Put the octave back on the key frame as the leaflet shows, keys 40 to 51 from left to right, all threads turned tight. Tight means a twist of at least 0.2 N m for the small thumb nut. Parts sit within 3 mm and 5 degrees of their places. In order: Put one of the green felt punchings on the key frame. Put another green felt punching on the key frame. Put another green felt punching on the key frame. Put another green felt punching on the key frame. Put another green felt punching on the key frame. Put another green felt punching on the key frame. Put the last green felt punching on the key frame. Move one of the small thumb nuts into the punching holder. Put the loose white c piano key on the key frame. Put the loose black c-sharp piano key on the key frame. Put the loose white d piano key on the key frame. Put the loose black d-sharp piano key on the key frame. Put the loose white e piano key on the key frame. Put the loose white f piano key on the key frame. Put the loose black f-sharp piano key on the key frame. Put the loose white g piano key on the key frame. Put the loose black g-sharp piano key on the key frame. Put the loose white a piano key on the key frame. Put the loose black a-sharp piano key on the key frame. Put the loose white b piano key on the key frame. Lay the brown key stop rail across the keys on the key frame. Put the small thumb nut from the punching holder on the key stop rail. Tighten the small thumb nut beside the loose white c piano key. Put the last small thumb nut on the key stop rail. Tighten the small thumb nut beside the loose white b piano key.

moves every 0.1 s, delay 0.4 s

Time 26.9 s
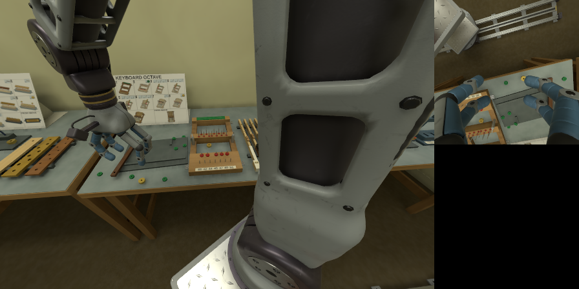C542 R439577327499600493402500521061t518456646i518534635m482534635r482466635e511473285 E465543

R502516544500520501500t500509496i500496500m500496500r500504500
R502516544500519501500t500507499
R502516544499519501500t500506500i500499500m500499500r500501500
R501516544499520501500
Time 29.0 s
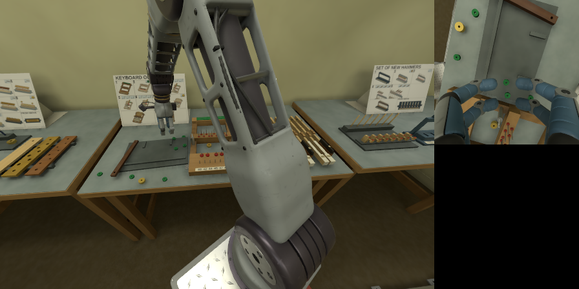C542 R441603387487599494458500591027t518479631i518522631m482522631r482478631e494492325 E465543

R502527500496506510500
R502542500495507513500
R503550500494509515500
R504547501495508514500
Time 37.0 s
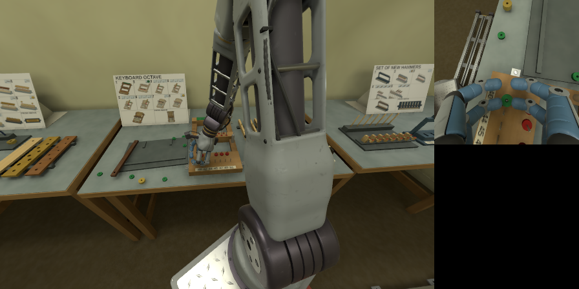C542 R477624358457589485466500594012t518486630i518514631m482515631r482485631e516485324 E465543

Rm500498498r500502498
hold
Rm500499499r500501500
Rm500500499
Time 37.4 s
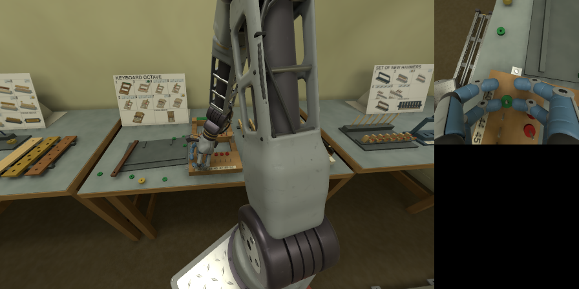C542 R477627358457589484466500594022t518481630i518519631m482516629r482484628e515487328 E465543

Rm500501501r500500501
Rr500499501
Rm500502502r500498501
Rm500503502r500497502
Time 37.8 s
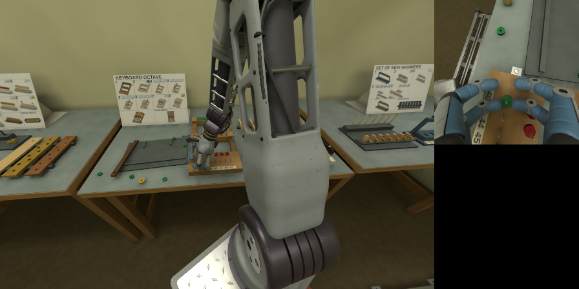C542 R477627358457589485466500594022t518481630i518519631m482516628r482484628e515487328 E465543

R500498500
R500491500
R496485500t500498500i500502499m500502500r500497500
R487486499i500502500m500502500r500497500
R474490498i500502500m500502500
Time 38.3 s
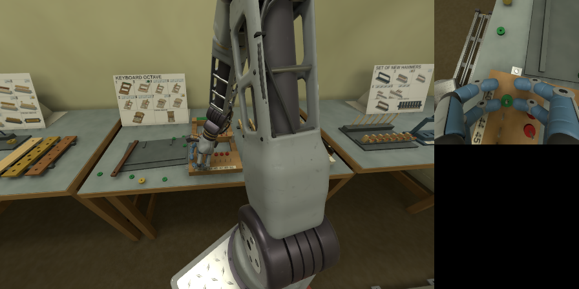C542 R477627358457589485466500594022t518481630i518519631m482518630r482483629e515487328 E465543

R458496496
R446500495
R440502495500500500500
R439501495
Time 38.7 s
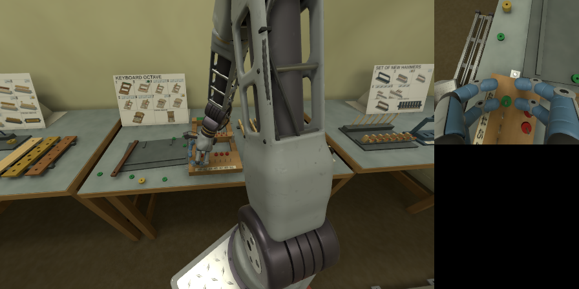C542 R475622358457589485466500594025t518479630i518520630m482520630r482480630e515485324 E465543

R439502495
R439502495
R438502495
R438501495
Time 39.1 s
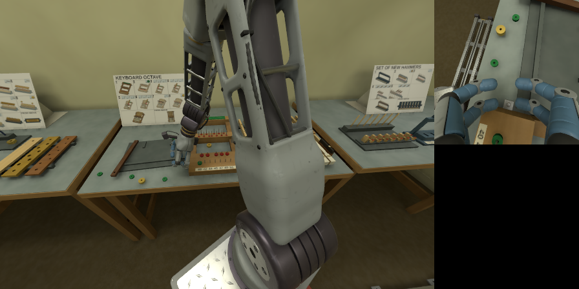C542 R453622356458589484466501594026t518479630i518521631m482521630r482478630e504486322 E465543

R438502495
R439502494501500501500
R439502494
R438501495
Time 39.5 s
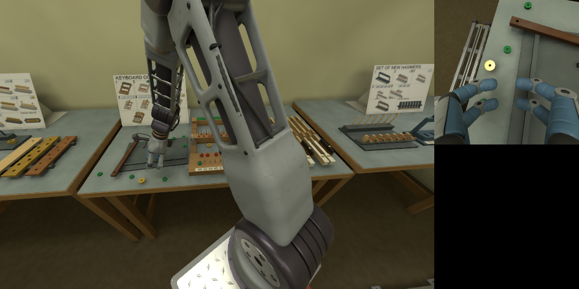C542 R427622354458589484466501594026t518479630i518521631m482521630r482478630e490491321 E465543

R438502495
R439502495
R443502495
R450504496
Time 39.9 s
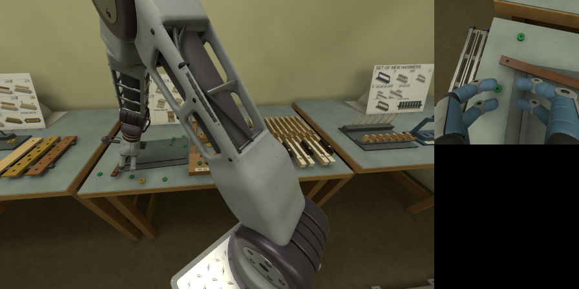C542 R401623351458589485466500594026t518479630i518521631m482521630r482478630e476498319 E465543

R463511497
R476517498
R489517499
R497513500
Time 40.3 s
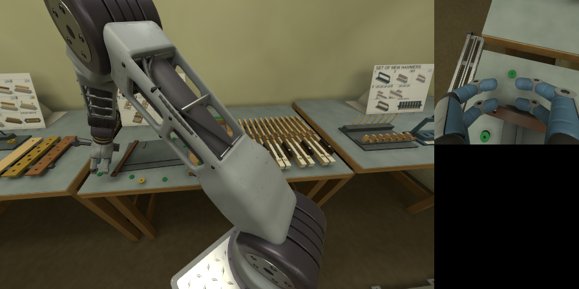C542 R375624349458589484466500594026t518479630i518521631m482521630r482478630e462509318 E465543

hold
R500502500
hold
hold
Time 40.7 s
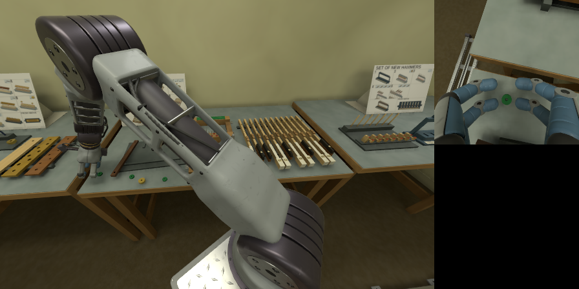C542 R364629348458589484466500594026t518479630i518521631m482521630r482478630e455517319 E465543

hold
R501505500
R501510500
R501512500
R501510499
R501506500
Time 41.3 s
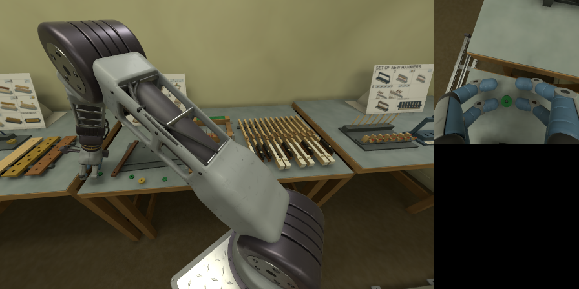C542 R364631348457589485466500594026t518479630i518521631m482521630r482478630e454518319 E465543

hold
Rt500504500i500497500m500497501r500503501
Rt500506500i500495500m500496501r500504501
hold
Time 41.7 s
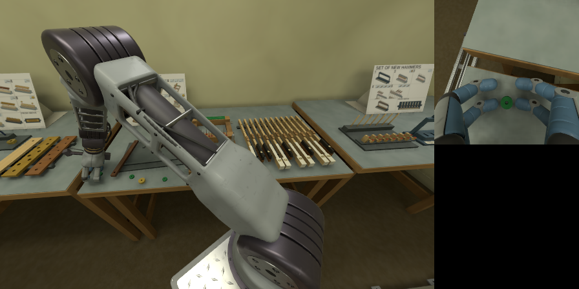C542 R364635348457589485466500594026t518479630i518521631m482521630r482478630e453520320 E465543

Ri500495500m500496501r500504501
Rt500502500m500496501r500504501
hold
Rt500498500i500498499m500500501r500500501
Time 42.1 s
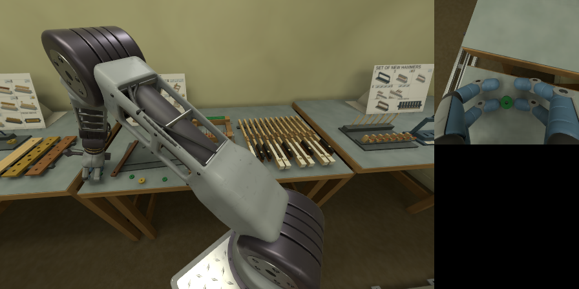C542 R364635348457589485466500594019t518483630i518518631m482519629r482481629e453520320 E465543

R500504499t500500499i500496498m500497499r500503499
hold
Rt500503499i500495498m500495499r500505499
Ri500497499
hold
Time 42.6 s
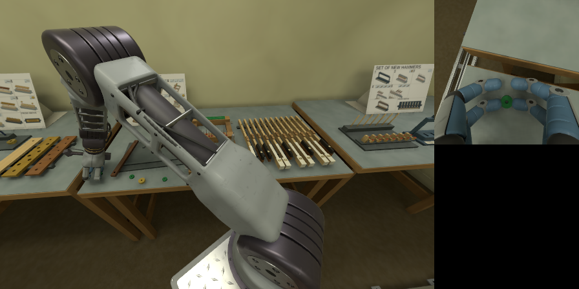C542 R364635348457589485466500594013t518485630i518514630m482516629r482484629e453520320 E465543

hold
hold
hold
hold
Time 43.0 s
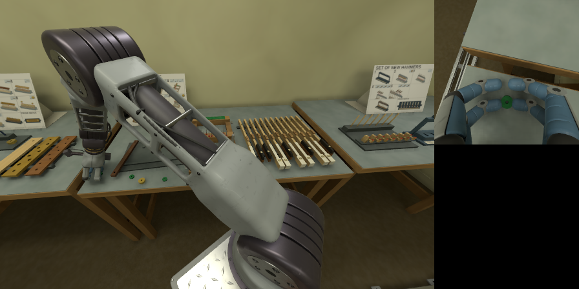C542 R364635348457589485466500594006t518487629i518509628m482516629r482484629e453520320 E465543

Rr500504499
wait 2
R500497499
R501489500t500499501i500505502m500498502r500502502
R507479501500501500500m500497502r500503502
R518475502
R535480503500501500500t500499501i500502501
R551488505500501500500m500497499
R561493506500502500500r500503498
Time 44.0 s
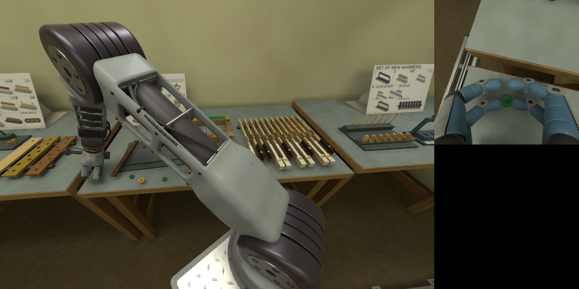C542 R365632348457589485466500594008t518487630i518511629m482516631r482484631e454519319 E465543

R564494506m500496498
R565495506500502499500m500496497r500504498
R564494506499502499500
R564494505499502499500r500504498
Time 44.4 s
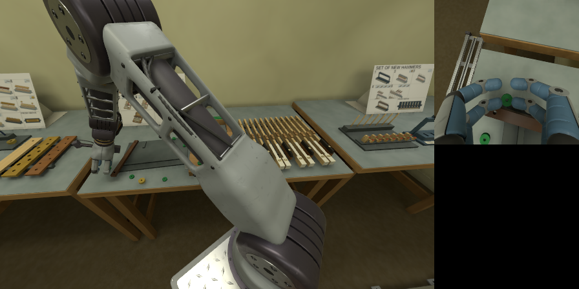C542 R382625349457589486468499595012t518486631i518514630m482515632r482485632e464508318 E465543

R565495506m500495497
R564495506500502500500m500495497
R564495506m500495496r500505497
R564494506500502499500m500494496
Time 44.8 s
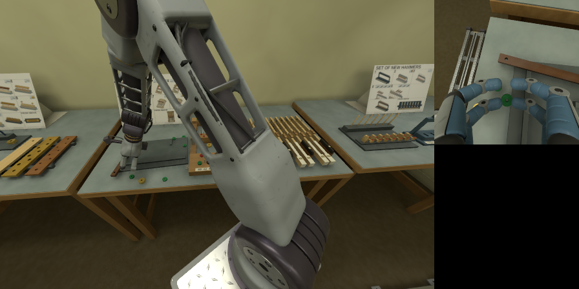C542 R413622352456589487472500596012t518486631i518514630m482516632r482485632e483494319 E465543

R564494506
R564494506500501499500r500506497
R564495506500502499500
R561495506499502499500m500493496
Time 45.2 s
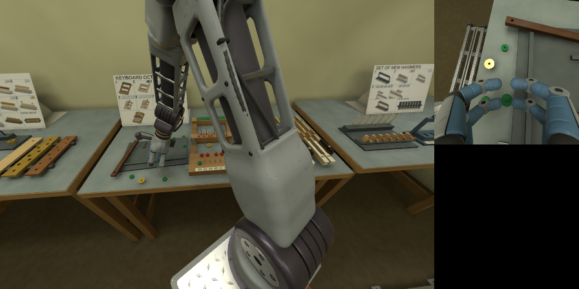C542 R437620355455589488474499597012t518486631i518514630m482516631r482485632e494488319 E465543

R556496505r500506496
R545498505500501499500r500507496
R532501503500501499500m500492496
R518506502
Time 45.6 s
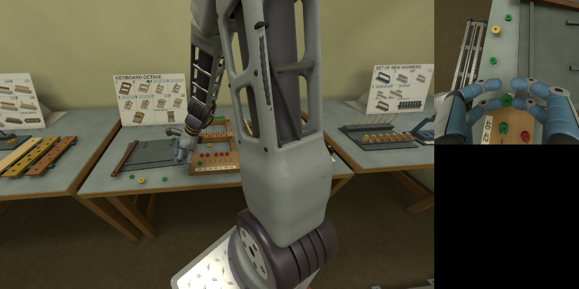C542 R464618357455589490477499597012t518486631i518514630m482516631r482485631e510483318 E465543

R507510501
R501508501r500508496
Rm500491496
hold
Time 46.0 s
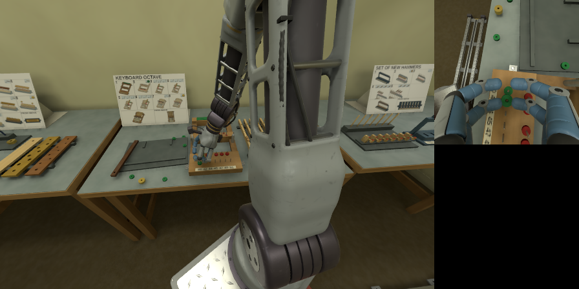C542 R481617359456589490478500598012t518486631i518514630m482516631r482484631e519481317 E465543

Rr500509496
hold
Rm500490495r500509495
hold
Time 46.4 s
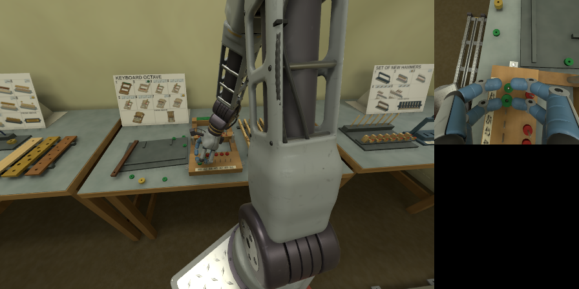C542 R482620359456589490478500598012t518486631i518514630m482516631r482484631e520482320 E465543

Rr500510495
R501501500
R502503500m500489495
R502507501m500489494
R501511501
R501514500t500498500i500502500m500491494r500509495
R500513499t500495499i500506500m500495494r500505495
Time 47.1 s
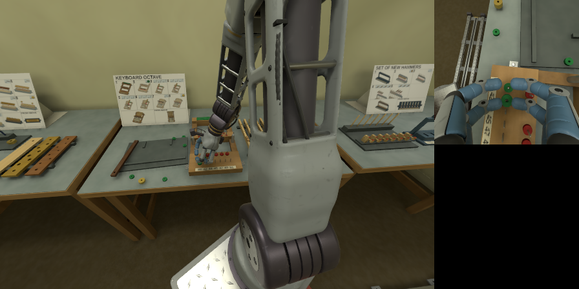C542 R482620359456589490478500598012t518486631i518514630m482516631r482485631e520482320 E465543

R500511500t500495500r500504495
R500506500m500496495r500503495
Rm500497497r500503497
Rr500503498
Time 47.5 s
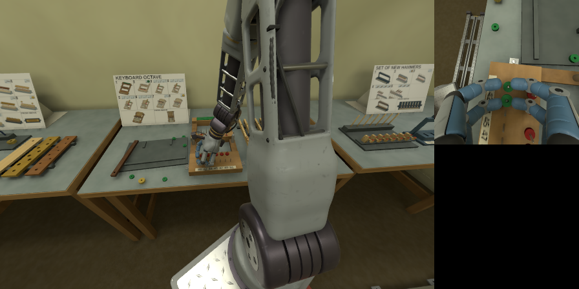C542 R483625359456589490478500598014t518485631i518515630m482515631r482484631e519484324 E465543

Rm500498499r500502499
Rm500499499r500501499
Rm500499500r500501500
Rm500500501r500500501
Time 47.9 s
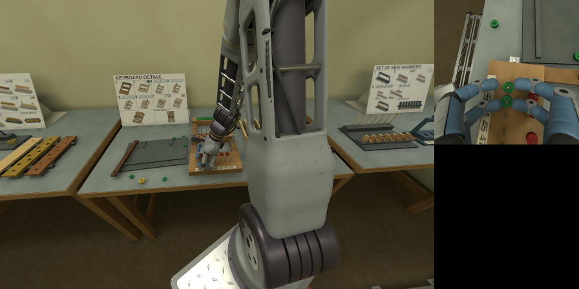C542 R483627359456589490478500598023t518481631i518520630m482516628r482484628e519486327 E465543

Rm500501501r500499501
Rm500502501
Rm500503502r500497501
Rt500498500i500501501m500504502r500496502
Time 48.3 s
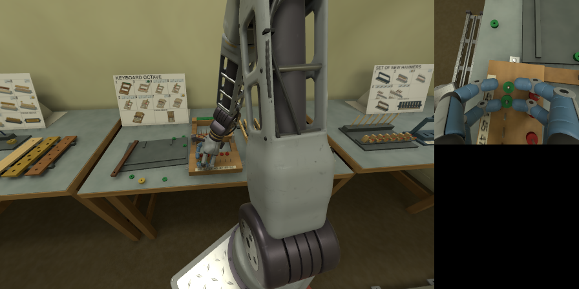C542 R483627359456589490478500598023t518480631i518520630m482516628r482484628e519486327 E465543

Ri500502500m500504501r500496501
Rr500497501
hold
hold
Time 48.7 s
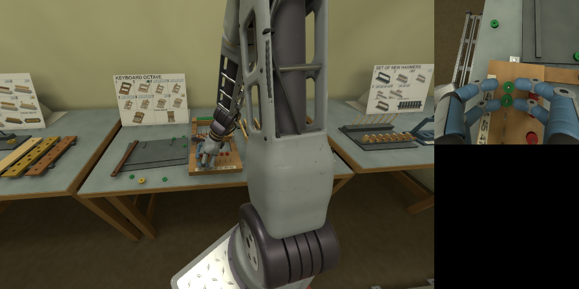C542 R483627359456589490478500598023t518480631i518520630m482518630r482482629e519486327 E465543

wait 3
R500493500
R498486500500498500500t500501500i500499500m500499500r500501500
R489485498500491500500
R477491496500483499500
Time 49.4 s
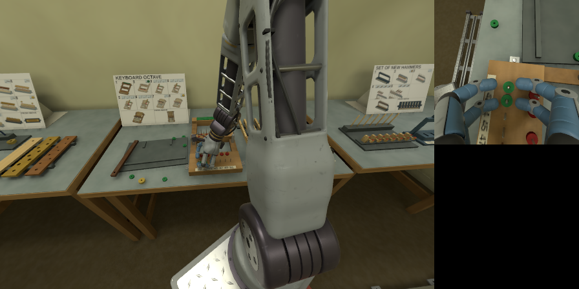C542 R483627359456589490478500598027t518479631i518522630m482521630r482479631e519486327 E465543

R461497493501471498500
R449502491501461498500
R441506489501455498500
R439506488502453499500
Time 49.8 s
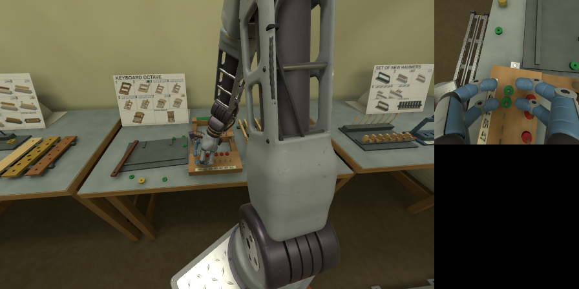C542 R480622358457589486470500595025t518479631i518521630m482521630r482479631e518484323 E465543

R438506487502452499500
R438506486502452499500
R437507486502453500500
R438506486502453501500
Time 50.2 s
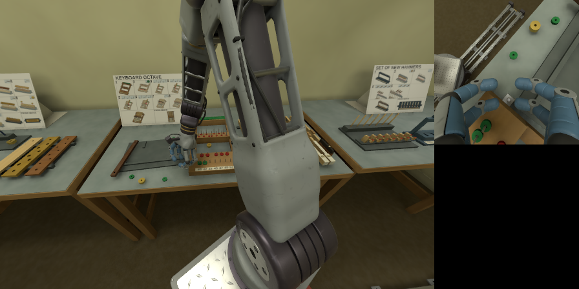C542 R458623354474591468422500563025t518480631i518521630m482520630r482480631e504489326 E465543

R441506487502455501500
R446506487502459501500
R458506490502468501500
R470507492501477501500
